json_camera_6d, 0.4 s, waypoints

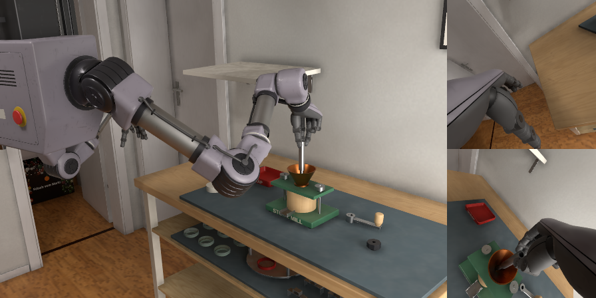R 233 -21 1332, 5 95 30, 50 -28 82, 10, tips 15 33 124, 21 59 126, 5 58 125, -12 41 58, -27 39 53. L -360 -34 1789, 5 95 30, -57 28 -78, 96, tips 15 12 123, 26 -105 124, 5 -106 125, -16 -106 122, -40 -102 103. Base. Camera 641, -5 -95 -30
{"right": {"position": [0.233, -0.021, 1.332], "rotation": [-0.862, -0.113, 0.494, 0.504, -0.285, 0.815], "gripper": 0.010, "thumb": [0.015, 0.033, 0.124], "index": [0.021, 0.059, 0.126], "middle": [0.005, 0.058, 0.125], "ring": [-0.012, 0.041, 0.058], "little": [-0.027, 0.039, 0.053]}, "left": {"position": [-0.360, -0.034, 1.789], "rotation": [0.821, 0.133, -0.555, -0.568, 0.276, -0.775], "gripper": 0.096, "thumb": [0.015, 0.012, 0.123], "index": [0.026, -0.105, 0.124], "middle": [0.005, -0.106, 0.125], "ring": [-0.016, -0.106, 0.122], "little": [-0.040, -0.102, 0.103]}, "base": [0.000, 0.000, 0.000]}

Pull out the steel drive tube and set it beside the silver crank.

{"right": {"position": [0.239, -0.094, 1.298], "rotation": [-0.860, -0.117, 0.497, 0.508, -0.286, 0.812], "gripper": 0.000, "thumb": [0.016, 0.046, 0.120], "index": [0.021, 0.053, 0.124], "middle": [0.005, 0.053, 0.123], "ring": [-0.012, 0.042, 0.056], "little": [-0.027, 0.040, 0.051]}, "left": {"position": [-0.360, -0.034, 1.789], "rotation": [0.821, 0.133, -0.555, -0.568, 0.276, -0.775], "gripper": 0.096, "thumb": [0.015, 0.012, 0.123], "index": [0.026, -0.105, 0.124], "middle": [0.005, -0.106, 0.125], "ring": [-0.016, -0.106, 0.122], "little": [-0.040, -0.102, 0.103]}, "base": [0.000, 0.000, 0.000]}
